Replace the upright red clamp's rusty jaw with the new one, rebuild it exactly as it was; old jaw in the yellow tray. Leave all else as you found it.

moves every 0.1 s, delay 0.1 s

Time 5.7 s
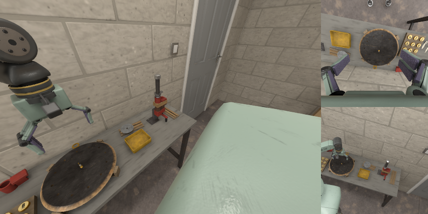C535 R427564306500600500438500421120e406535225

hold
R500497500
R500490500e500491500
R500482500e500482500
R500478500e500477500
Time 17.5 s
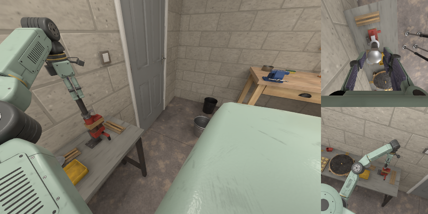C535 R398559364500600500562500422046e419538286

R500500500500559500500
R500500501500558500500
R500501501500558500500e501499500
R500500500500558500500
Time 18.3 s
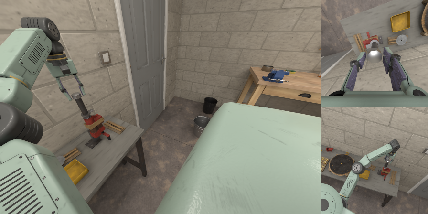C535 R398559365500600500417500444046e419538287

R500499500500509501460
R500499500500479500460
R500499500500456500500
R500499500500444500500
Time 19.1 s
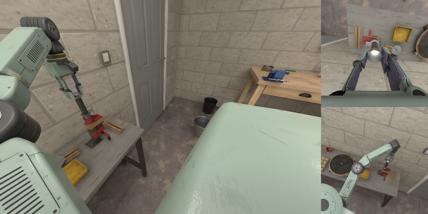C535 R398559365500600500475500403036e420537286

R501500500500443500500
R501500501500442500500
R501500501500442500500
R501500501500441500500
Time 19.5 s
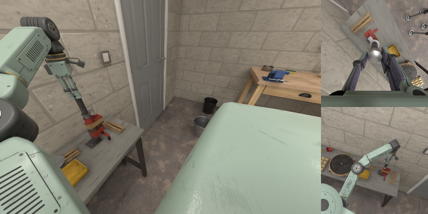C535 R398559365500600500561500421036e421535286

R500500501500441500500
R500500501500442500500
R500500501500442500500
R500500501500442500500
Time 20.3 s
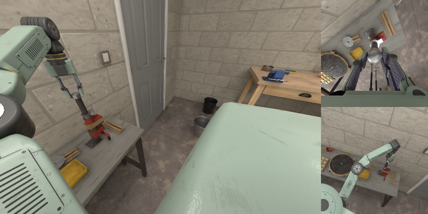C535 R398559364500600500574500567036e422532285

R500500501500441500500
R500500501500441500500
R500500501500441500500
R500500501500442500500e500499500
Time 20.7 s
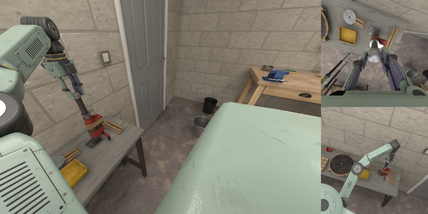C535 R398559364500600500510500600036e423531285

R500500501500441500500
R500500501500442500500e499501500
R500500501500442500500
R500500501500442500500e500501501
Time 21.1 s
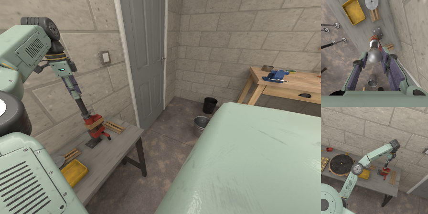C535 R398559365500600500426500567036e423531284

R500500501500447500500
R500500501500466500500
R500500500500486500500
hold
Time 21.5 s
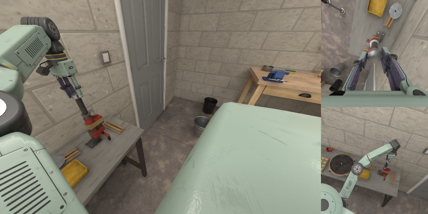C535 R398559365500600500401500513036e423531284

hold
R500500500500501500510
R500500500500505500500
R500500500500524500500
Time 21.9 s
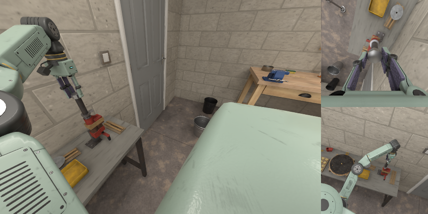C535 R398559365500600500401500512037e423531284

R500500500500544500500
R500500500500555500500
R499500500500557501500
R500500500500557501500
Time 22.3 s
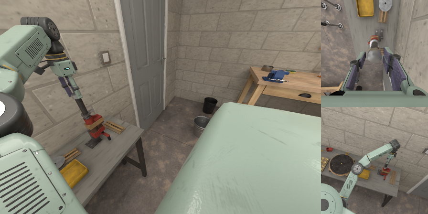C535 R398559365500600500427500568046e422532285

R500500500500558500500
R500500500500558500500
R500500500500558500500
R500500500500558500500
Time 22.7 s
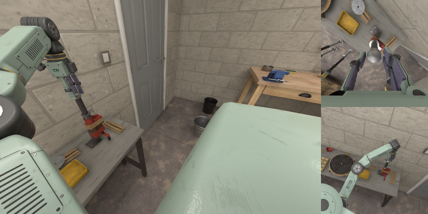C535 R398559365500600501500499600046e421534285

R500500500500558500500
R500500500500558500500
R500500500500558501500
R500500500500558501500
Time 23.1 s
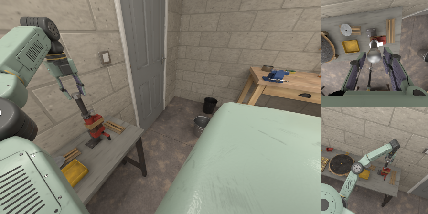C535 R398559365500600501574499567046e420535285

R500500500500557500500
R500500500499558500500
R500500500499558500500
R500500501500558500500
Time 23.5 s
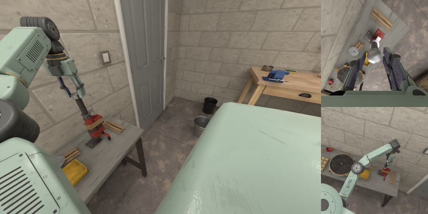C535 R398559364500600500600500502046e420536286

R500500500500558500500
R500500500500557500500
R500500500500558500500
R500500500500558500500
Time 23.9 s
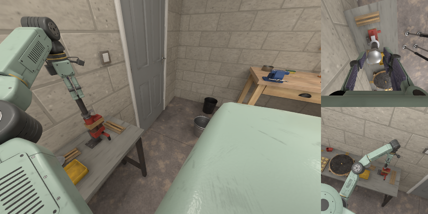C535 R398559365500600500562500421046e420538287

R500500500500558500500
R500500500500558500500e501499499
R500501500500558500500
R500500500500558500500
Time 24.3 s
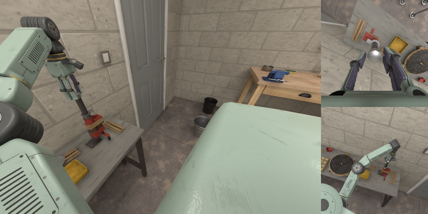C535 R398559365500600500485500401046e420538287

R500500500500559500500
R500500500500557500500e501498500
R500500500500554500460
R500500500500534500460
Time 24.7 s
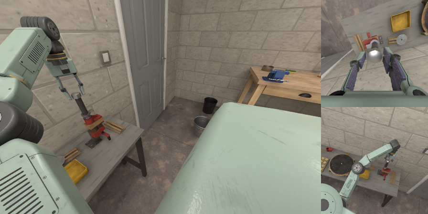C535 R398559365500600500417500445046e420538287

R500500500500509500460
R500500500500479500460
R500500500500455500500
R500500500500444500500
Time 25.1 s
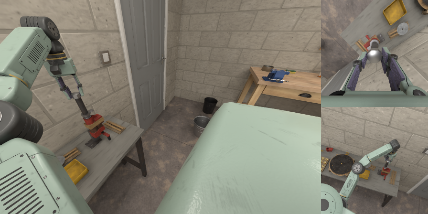C535 R398559365500600500417500444036e420538287

R500500500500443500500
R500500500500443500500
R501500500500442500500
R501500500500441500500
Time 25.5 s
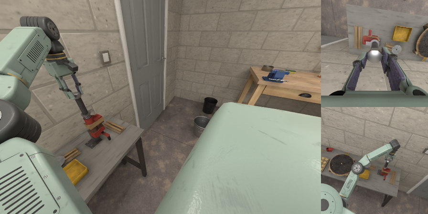C535 R398558365500600500474500404036e420537286

R501500501500442500500
R501500501500442500500
R501500501500442500500
R501500501500442500500
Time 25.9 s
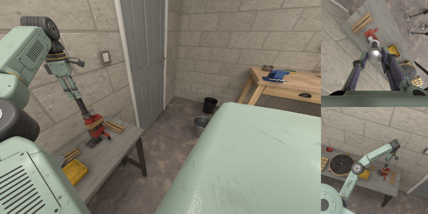C535 R398558365500600500554500416036e421536286

R501500501500441500500
R500500501500442500500
R500500501500442500500
R500500501500442500500e504493498
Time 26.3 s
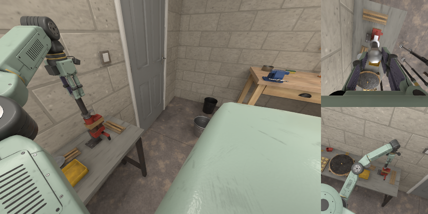C535 R398558364500600500598500482036e421534286

R500500501501441500500
R500500501501443500500
R500500502500443500500
R500500502500442500500
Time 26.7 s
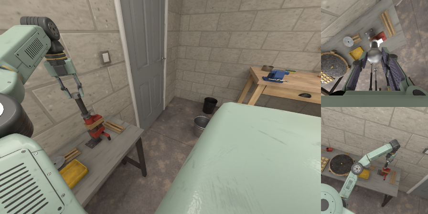C535 R398559364500600500573500568036e423532285

R500500501501442500500
R500500501501442500500e499499499
R500500501500441500500
R500500501500442500500e500501501
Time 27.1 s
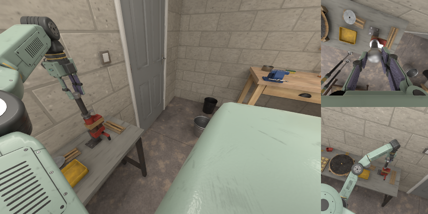C535 R398558364500600500500500600036e423531285

R500500501500442500500
R499500501500441500500e500501500
R499500501500441501500
R500500501500442501500e499501500
